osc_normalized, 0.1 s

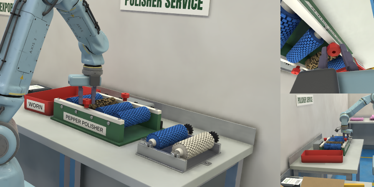R 442 65 102, 0 0 -100, -88 48 0, 30. Camera -361 -811 404, 75 62 -22, 65 -76 7

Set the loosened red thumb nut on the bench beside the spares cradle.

[0.002, 0.022, 0.000, -0.001, 0.000, 0.328, 1.00]
